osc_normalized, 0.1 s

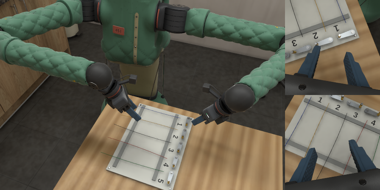R 672 174 939, -10 55 -83, 88 44 18, 59. L 633 414 917, -20 -45 -87, -78 61 -14, 44. Base. Camera 1289 333 1679, -68 -15 -71, -22 98 1

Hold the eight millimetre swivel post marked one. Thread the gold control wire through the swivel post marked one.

[-0.035, 0.087, -0.037, 0.042, 0.037, -0.091, -0.07, -0.018, 0.004, -0.017, -0.033, 0.036, 0.076, 0.20, 0.000, 0.000, 0.000]
